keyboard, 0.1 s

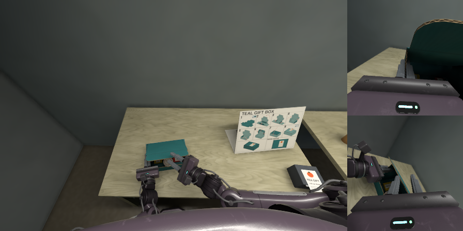R -9 611 247, -73 27 63, 33 -67 67, 30. L -149 728 307, -17 6 98, 99 -2 17, 2. Base. Camera 861, 0 77 64, 100 0 0

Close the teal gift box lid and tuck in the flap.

R> a2 f8 w7 i1 q5 l5 L> x2
